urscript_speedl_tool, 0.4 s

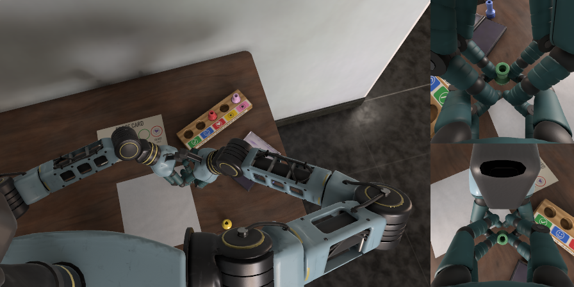R -132 922 275, -57 81 13, 22 0 98, 9, tips 19 -12 131, 19 13 131, -19 14 129, -19 -13 129. L -135 963 276, 65 75 -15, -22 0 -97, 22, tips 18 19 130, 19 -19 131, -19 -8 128, -19 8 128. Base. Camera 998, -7 93 35, 100 7 0

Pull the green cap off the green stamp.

speedl(in_tool([0.000, 0.000, 0.000, 0.00, 0.00, 0.00]), a=5) # right
rq_move(235) # right
set_thumb([0.000, 0.000, 0.000]) # right
set_index([0.000, 0.000, 0.000]) # right
set_middle([0.000, 0.000, 0.000]) # right
set_ring([0.000, 0.000, 0.000]) # right
speedl(in_tool([0.000, 0.000, 0.000, 0.00, 0.00, 0.00]), a=5) # left
rq_move(245) # left
set_thumb([0.002, -0.032, -0.022]) # left
set_index([0.000, 0.046, -0.046]) # left
set_middle([0.000, 0.039, -0.033]) # left
set_ring([0.000, -0.040, -0.033]) # left
set_base([0.000, 0.000, 0.000])
